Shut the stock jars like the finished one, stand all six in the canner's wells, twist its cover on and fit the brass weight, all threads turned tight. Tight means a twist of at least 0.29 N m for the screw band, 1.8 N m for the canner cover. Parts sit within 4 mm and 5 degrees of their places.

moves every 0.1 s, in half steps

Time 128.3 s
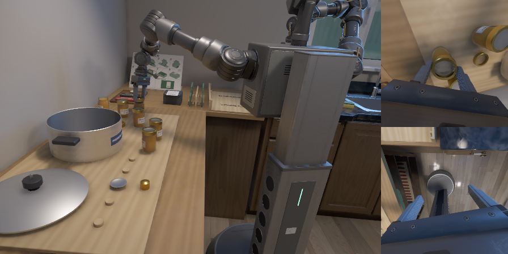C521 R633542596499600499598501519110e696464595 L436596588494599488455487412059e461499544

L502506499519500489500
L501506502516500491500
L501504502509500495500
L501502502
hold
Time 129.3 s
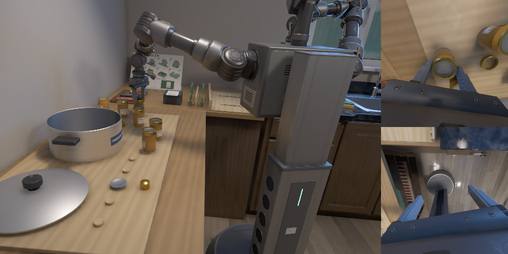C521 R633542596499600499598501519110e696464595 L436598588500600499453499412059e457501536

L497510499500586500500
L497512499500604500500
L497510499499614498500
L497510499499616498500
L497510499501616497500
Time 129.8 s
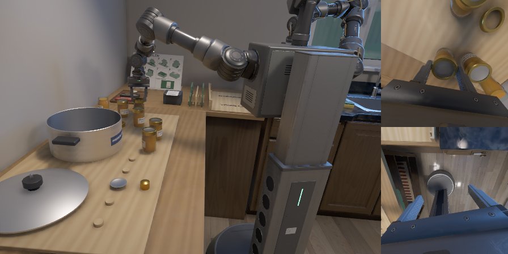C521 R633542596499600500598501519110e696464595 L436598588500600499403500476059e459497538

L498510501502616499500
L498510501500616500500
R497500502 L498510501500616500500
L498510501499614498500
L498510501499616498500
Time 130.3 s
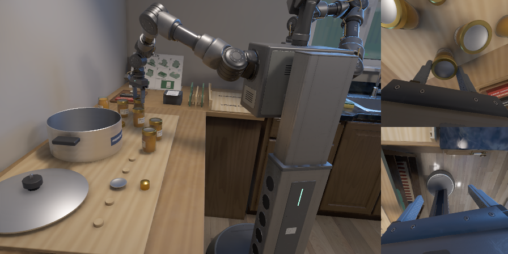C521 R633542596499600500598501519110e696464595 L436598588500600500436500577059e462492541

L500510500500616500500
L500510500500616500500
L500508500500616500500
L500508500500616500500
L500508500500616500500
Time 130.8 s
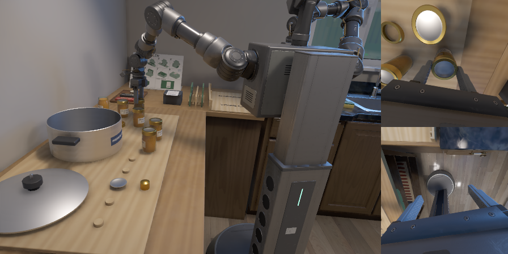C521 R633542596499600499598501519110e696464595 L436598589500600500532500595059e467488547

L500508500500614500500e506500510
L500508500500616500500e495506499
L500508500500616500500e493508495
L500508496500616500500e497504499
L500508496500616500500e500502500
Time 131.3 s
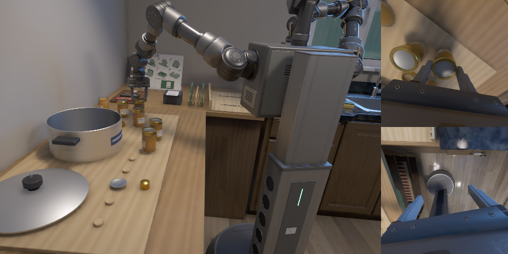C521 R633542596499600499598501519110e696464595 L436598589500600500595500532059e468488548

L499508498500616500500e498504501
L499508498500614500500e497504499
L498508497500614500500e497504499
L498508497500614500500e498502501
L498508497500616500500e497504499
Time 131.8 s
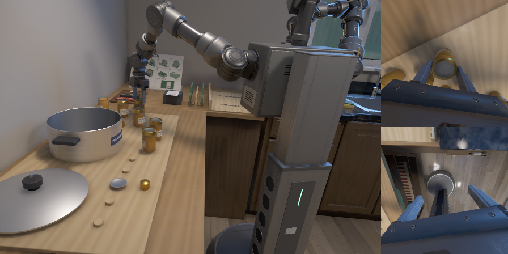C521 R633542596499600500598501519110e696464595 L436599589500600500570500429059e468488548

L498508497500616500500e503500505
L498508497502614499500
L498508497500612500500
L498506497500598500500
L498504497500576500510
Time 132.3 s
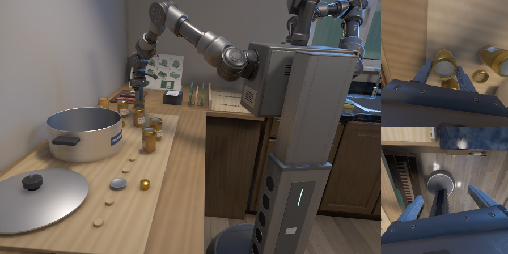C521 R633542596499600500598501519110e696464595 L436599589500600500488500401059e471486551

L499502498500544500506
hold
hold
L499496498500496500500
L500480500500472500500
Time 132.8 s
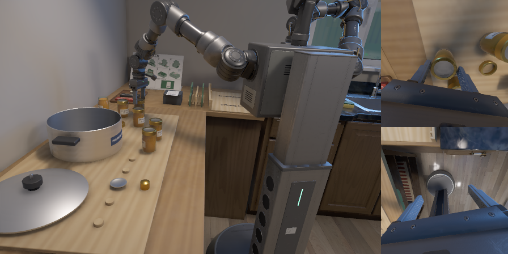C521 R633542596499600499598501519110e696464595 L436599588500600500463500407065e472485552

L498466501500440500500
L498472501500414500500
L500488500500400500479
L501500497498394501500
L500500500500392500500
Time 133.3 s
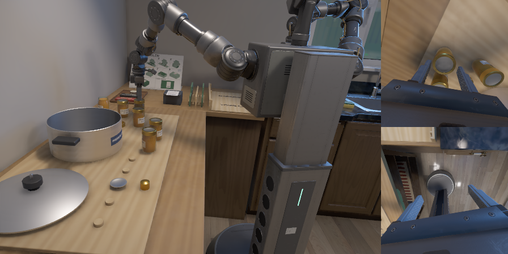C521 R633542596499600499598501519110e696464595 L436594588500600500526500403063e469484547

L500500500500392500500
L500500500500392500500
L500500500500392500500
L500500500500392500500
L500500500500392500500
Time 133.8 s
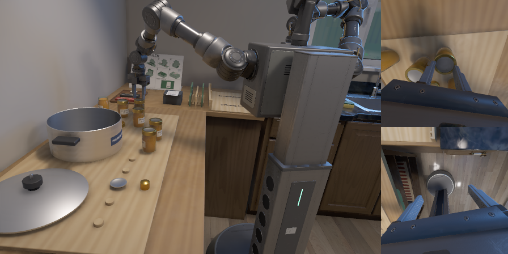C521 R633542596499600499598501519110e696464595 L436594589500600500594500466044e465488542

L500500500500392500500
L500500500500394500500
L500500500500396500500
L502504499500410500500e483526487
L502506499500432500500
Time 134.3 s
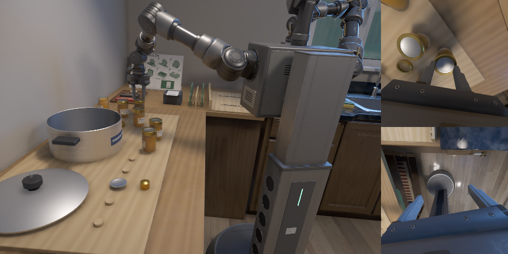C521 R633542596499600499598501519110e696464595 L436594589500600500579500562044e461493538

L500508500500470500500
L500510500499510498500
L499514498499554498500
L498520497499588498500
L495528496499604498500
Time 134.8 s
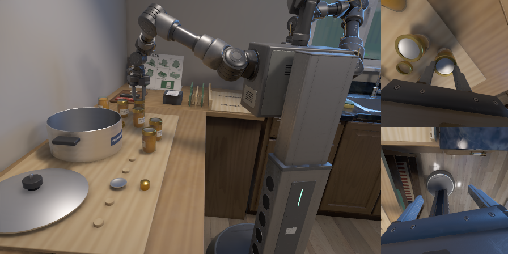C521 R633542596499600500598501519110e696464595 L436595589500600500584500554044e461494539

L494534494498606497500
L494540494498608497500
L493544492498608497500
L495546491496608498500
L495546491496604498500
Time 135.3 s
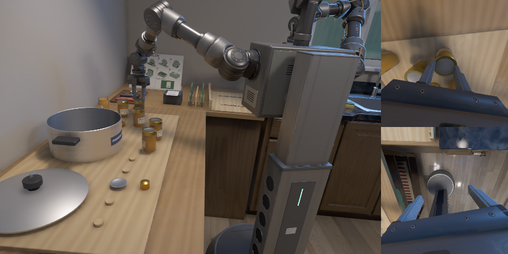C521 R634542595499600500598501519110e696464595 L436596589500600501593500464044e465490545

L493546492495590496500
L495546491498576497500
L494546490498568497500
L492544491496566498500
L492544491496566498500
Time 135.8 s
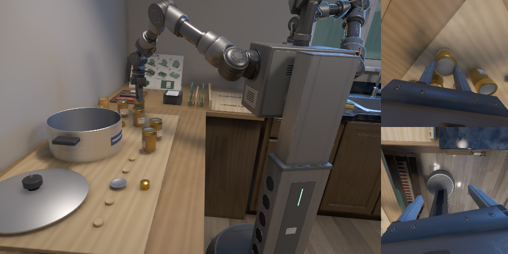C521 R634542595499600500598501519110e696464595 L436596589501600500541500409044e469487549

L492544491496566498500
L490510503499500498500
R487500505
hold
hold
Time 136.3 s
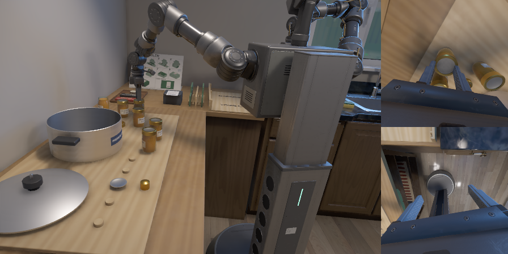C521 R632542596499600499598501519110e696464595 L435596590502600500532499405044e470486549

hold
hold
hold
hold
L496506500501502502500
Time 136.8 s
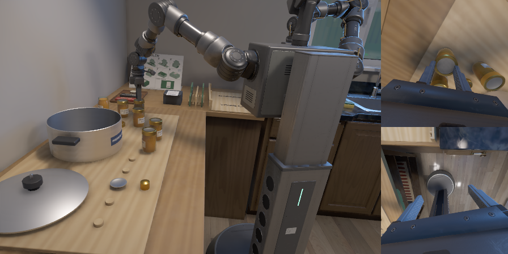C521 R633542596499600500598501519110e696464595 L435596590501600500532499405044e470486549

L497500502e496498489
L497488502501500502500e493494481
L499474498501498502528
L500464484501494502500
L499460466500486500500
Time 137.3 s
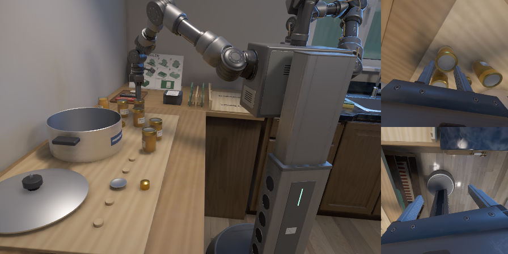C521 R632542596500600499598501519110e696464595 L435591589500600501533501406055e469483545

L494462434500470500500
L488468403500456500500
L486476381500446500500
L487480371499440498500
L490484367499438498500
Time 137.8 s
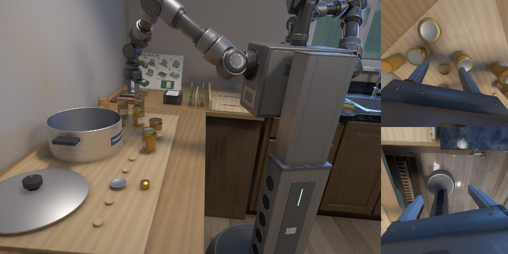C521 R632542596500600499598501519110e696464595 L432583564500600501567501426072e466475522

L494488367500438500500
L497490363498436501500
L500492364497436499500
L501494363497436499500
L502494365498436501500
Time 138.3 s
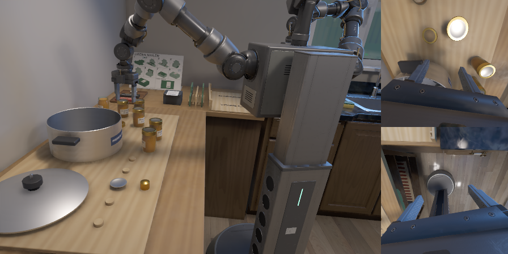C521 R633542596499600499598501519110e696464595 L431581533500600501595500468072e468472493

L506494363500436500500
L508494366500438500500
L511496364497438499500
L515496366497438499500
L517498365500436500500
